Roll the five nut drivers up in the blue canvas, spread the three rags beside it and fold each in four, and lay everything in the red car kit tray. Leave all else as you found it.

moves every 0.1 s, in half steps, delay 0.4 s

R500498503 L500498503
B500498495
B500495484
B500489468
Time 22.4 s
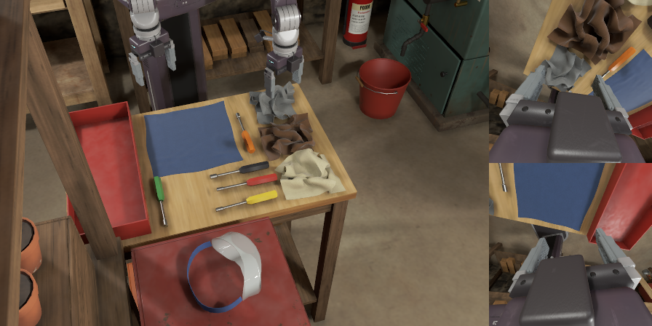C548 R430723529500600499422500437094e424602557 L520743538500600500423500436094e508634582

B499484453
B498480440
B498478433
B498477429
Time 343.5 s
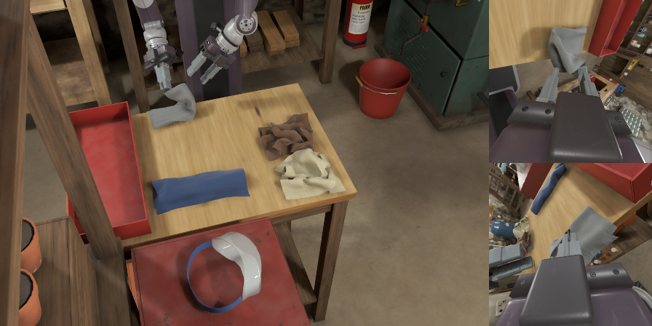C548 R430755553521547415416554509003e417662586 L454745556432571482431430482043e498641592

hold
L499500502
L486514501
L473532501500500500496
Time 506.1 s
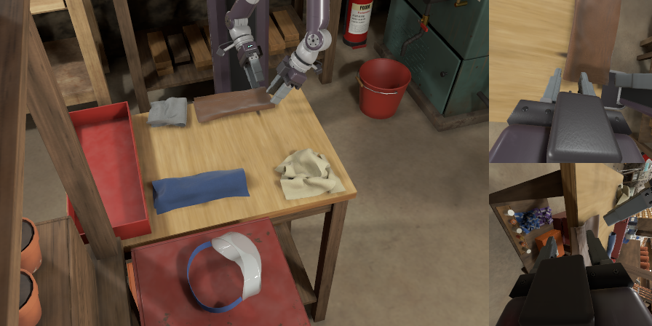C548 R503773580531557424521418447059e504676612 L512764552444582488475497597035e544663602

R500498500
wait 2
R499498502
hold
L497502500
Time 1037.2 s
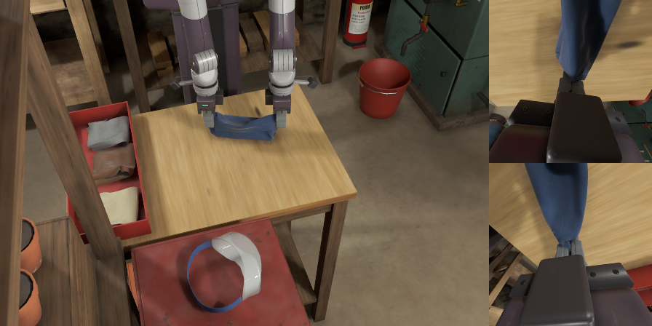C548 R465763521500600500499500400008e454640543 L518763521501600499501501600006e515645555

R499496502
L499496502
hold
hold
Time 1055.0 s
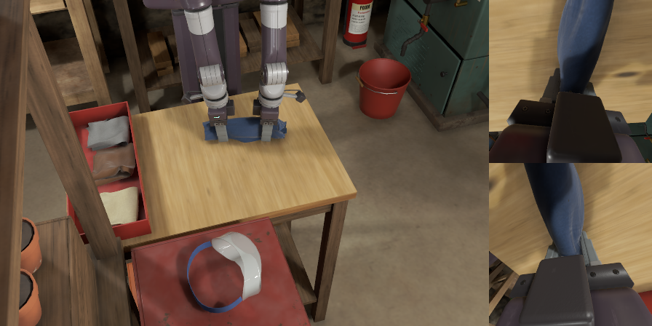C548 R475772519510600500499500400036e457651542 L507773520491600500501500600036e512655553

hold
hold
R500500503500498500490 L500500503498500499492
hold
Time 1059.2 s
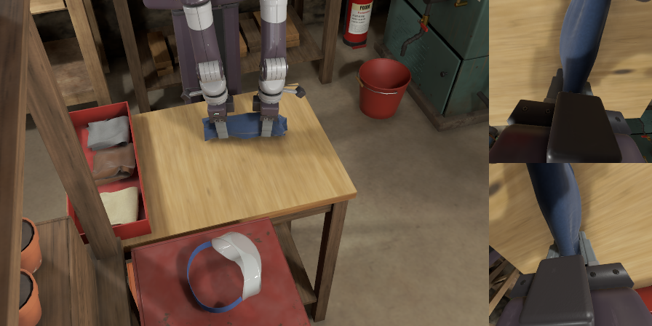C548 R475769518510599500499500400032e457647542 L507769520491600500499500600028e511651554

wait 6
R497496503 L499494502
R497492503 L499490502
R500490503 L499488502
R500490503 L499488502
R500488503 L499488502
R500488503 L499486502
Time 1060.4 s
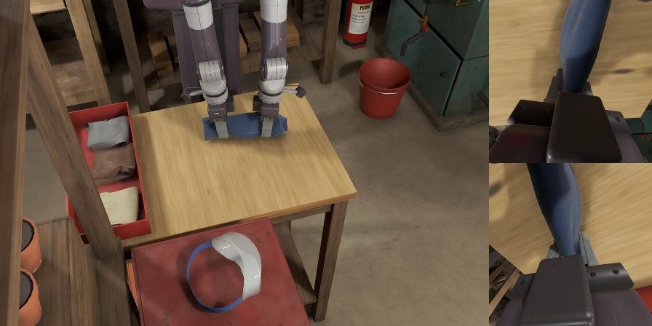C548 R475769518510599499499500400032e457647543 L507768520491600500500500600028e511651554

R500486503 L499484502
R499486502 L499484502
R499488502 L499488502
R500492503 L499490502
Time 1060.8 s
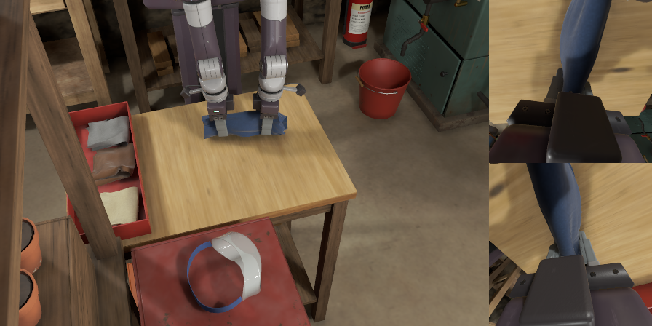C548 R475767518510599499498500400032e457645543 L507767520491600500500500600028e511649554

hold
hold
hold
hold
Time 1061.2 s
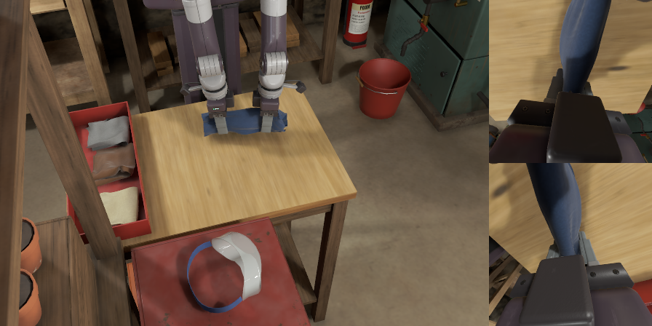C548 R475764518510599499499500400032e456643543 L507764520491600500500500600028e511647555

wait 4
R500496503 L499496502
L502494501
R502494504500500500500 L503492503499504502500
R503492505 L504492501
R506492505502500501500 L506490500500504500500
R507490504503502500500 L507488501500506500500
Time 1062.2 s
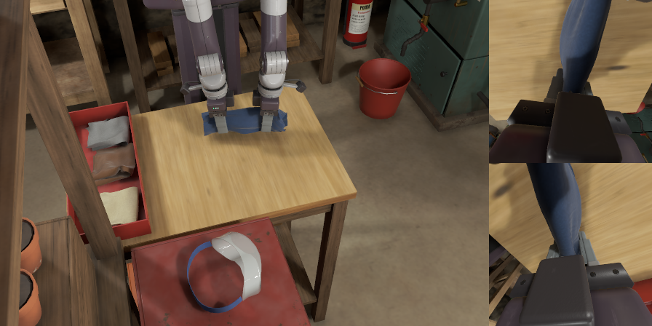C548 R475764518510599499498500400032e456643543 L507764520491600500500500600028e511646555

R509488505500502500500 L508486499
R508486506500502500500 L510484501497506500500
R509486508500504500500 L510484501497508500500
R511486509502504501500 L512484502500508500500
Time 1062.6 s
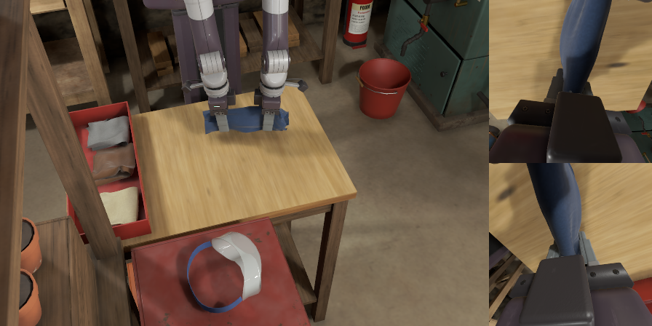C548 R477762519510599500497500400032e457642544 L508762520491600501501499600028e512646555

R512484508502504501500 L513482500500508500500
R513484506500504500500 L514482499499508502500
R515484507500504500500 L516480500497510500500
R515484510502504501500 L516480500498510499500
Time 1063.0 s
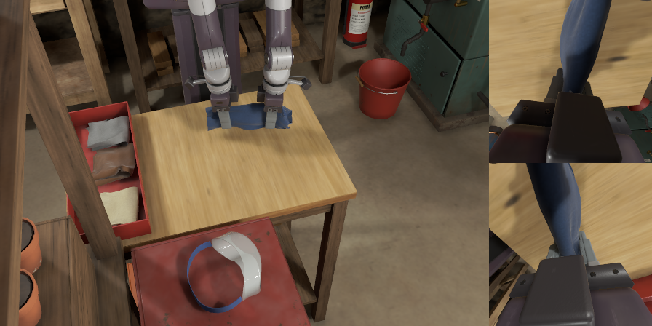C548 R479760520510599499493499400032e458640545 L510760519491600501505500600028e513644556

R515484510502506501500 L516480500500510500500
R516484509500506500500 L517480499499512502500
R516484509500506500500 L517482499499512502500
R516484509502506501500 L518482500500510500500
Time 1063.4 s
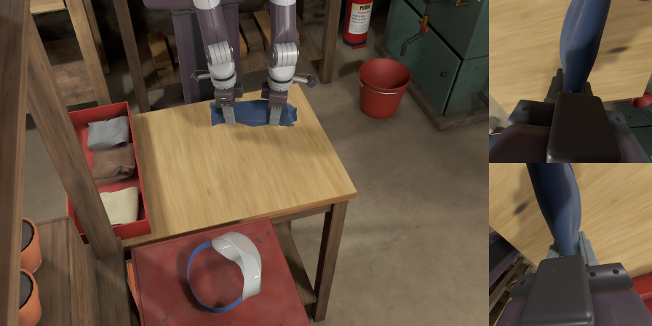C548 R482757521510599498489500401032e460637547 L513756519491600501510500600028e516641556

R518484510502506501500 L520482498500510500500
R518484510503506500500 L520482498497512500500
R518486510502506501500 L520482498497512500500
R518486510500506500500 L520482498498512499500
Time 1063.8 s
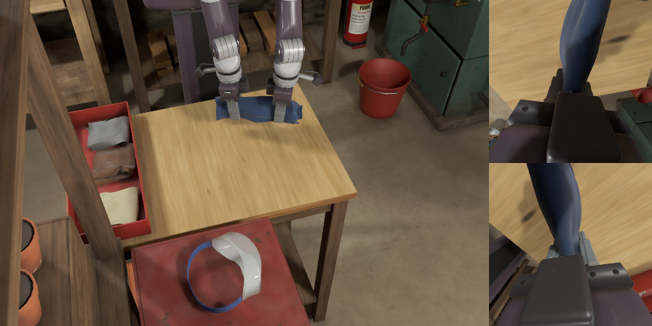C548 R486753522510599497482499402032e462635550 L517753519491600502516500599028e518639557

R518488510500508500500 L520484498498512499500
R515490510502506501500 L518486500499512502500
R509494508 L511490499
R500498506502500501500
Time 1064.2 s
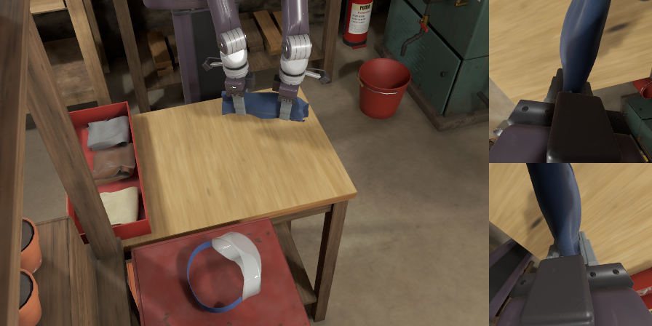C548 R491750524510599497476499403032e464633552 L521750518491600502522500598028e520637558

R495500503 L500496500498504499500
hold
hold
hold
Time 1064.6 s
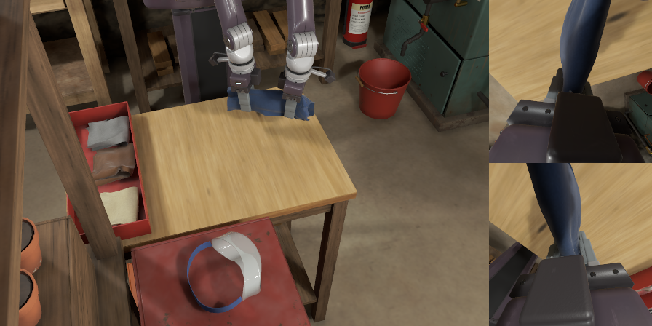C548 R494749525510599496472499404032e466632555 L524749518491600503527500596028e523637558

R505496507502502501490 L507494501499506502500
R515494510502504501500 L516492500499510502500
R519494511502506501500 L520490498500512500500
R519496511503506500500 L520492498498512499500
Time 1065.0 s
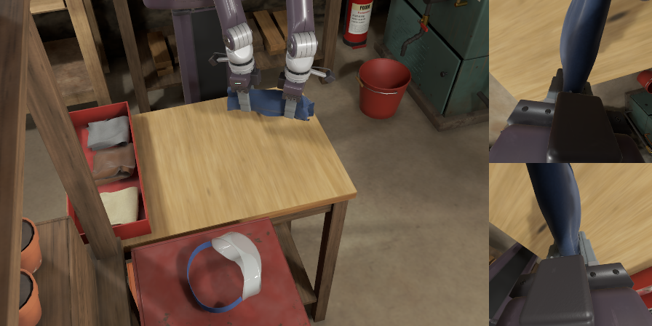C548 R494749525510599496471499404032e466632555 L524748518492600503527500596028e522637558

R518498510503506500500 L518494500497512500500
R517498511502506501500 L517496499497512500500
R518498510502506501500 L517496499498512499500
R518500510500506500500 L517496499498512499500
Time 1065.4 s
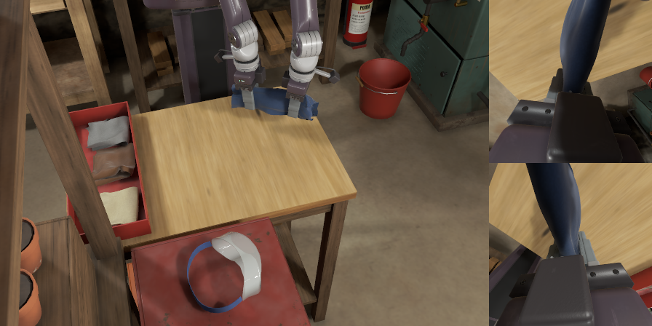C548 R498748526510599496466499406032e468631556 L528748517491600503532500595028e524637559

R516500509500506500500 L517496499498512499500
R515500510502506501500 L516496500499512502500
R515500510503504500500 L514496499499510502500
R514500509503504500500 L514496499498510499500
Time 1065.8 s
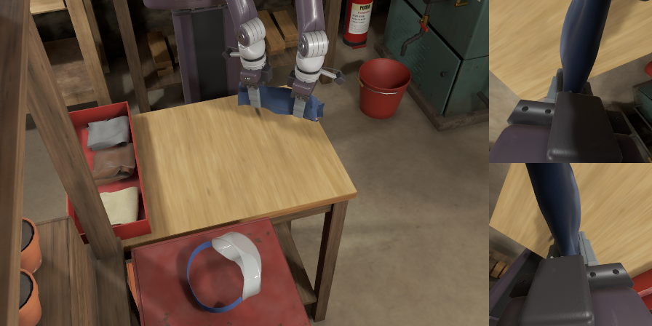C548 R503747527509599495460500408032e470632558 L531747517492600504538500593028e526637559

R512500508502504501500 L514496499498510499500
R511500509502504501500 L513496500499510502500
R511500509502504501500 L511496499499510502500
R509500508502504501500 L511496499498510499500
